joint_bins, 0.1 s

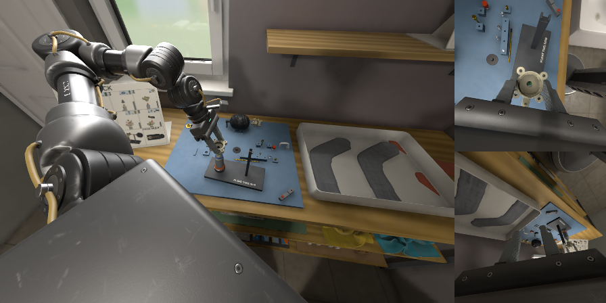R joints 117 50 -104 100 -61 35 69, 541 -244 1098, 6 55 -83, -99 11 0, 38. L joints 129 75 -121 141 -61 11 -86, 373 319 996, 18 -39 -90, -91 -42 0, 47. Torso joints 708. Base. Head 41 50. Camera 109 50 1400, 49 42 -76, 65 -76 0

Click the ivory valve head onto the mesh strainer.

128 128 128 128 128 128 128 87 127 128 128 128 129 127 127 87 128 128 128 128 128 128
